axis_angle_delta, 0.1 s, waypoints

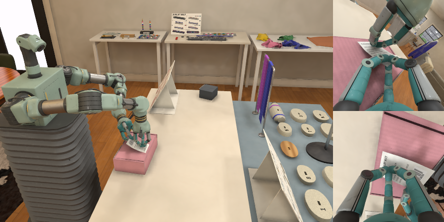R 556 -25 110, 0 0 -100, -94 35 0, 0, tips 0 -7 147, 7 5 147, -7 4 147. L 485 4 123, 51 -84 -18, -19 -32 93, 0, tips 0 7 146, 7 -2 147, -7 -4 146. Base. Camera 843 -1144 942, -12 87 -48, 99 13 -2

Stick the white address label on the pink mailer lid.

right position: 0.0 0.0 -0.8; gripper: 0.1; thumb: 0.0 0.3 -0.2; index: -0.5 -0.3 -0.3; middle: 0.5 -0.3 -0.3
left position: 0.0 0.0 0.0; rotation: 0.67 -0.75 -0.04 0.2; gripper: 0.0; thumb: 0.0 -0.8 -0.5; index: -1.4 0.6 -0.8; middle: 1.1 0.6 -0.6
base: 0.0 0.0 0.0
